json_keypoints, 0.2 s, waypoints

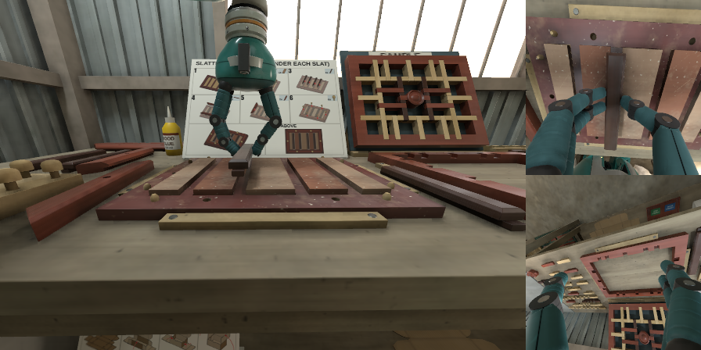R 370 -371 202, 29 -17 -94, 2 98 -17, 126, tips 0 -75 146, 12 74 147, -12 74 147. L 460 123 54, -3 2 -100, 25 -97 -3, 18, tips 0 18 145, 12 -17 146, -12 -17 147. Base. Head 14 17. Camera 181 23 95, 93 23 -30, 25 -97 0
{"right": {"points": [335.2, -350.5, 315.4, 368.9, -442.8, 215.0, 371.7, -298.9, 189.9], "thumb": [0.0, -74.9, 145.6], "index": [11.5, 73.7, 146.7], "middle": [-11.5, 73.7, 146.7]}, "left": {"points": [463.6, 119.9, 173.8, 464.5, 104.4, 53.3, 454.9, 141.0, 54.5], "thumb": [0.0, 17.7, 145.2], "index": [11.5, -17.2, 146.5], "middle": [-11.5, -17.3, 146.6]}, "base": [0.0, 0.0, 0.000], "head": [0.248, 0.300]}

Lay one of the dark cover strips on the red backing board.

{"right": {"index": [11.5, 73.6, 146.8], "middle": [-11.5, 73.6, 146.8]}, "left": {"points": [462.9, 118.8, 163.9, 462.8, 111.8, 43.6, 456.8, 133.8, 44.5], "thumb": [0.0, 4.5, 140.3], "index": [11.5, -6.4, 142.6], "middle": [-11.5, -6.4, 142.7]}}
